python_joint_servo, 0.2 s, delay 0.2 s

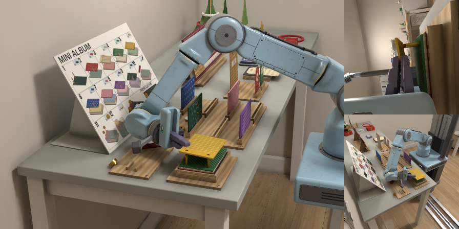R joints -18 58 9 85 13 128 75, 444 346 64, -82 57 -2, 7 6 -100, 3. Torso joints 418. Camera 22 1585 683, 32 -87 -38, -94 -34 -2
arm.servo_j([-0.312, 1.021, 0.163, 1.480, 0.224, 2.231, 1.307])
arm.gripper.move(0.003)
torso.move(0.418)

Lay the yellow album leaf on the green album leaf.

arm.servo_j([-0.315, 1.033, 0.161, 1.480, 0.227, 2.222, 1.302])
arm.gripper.move(0.000)
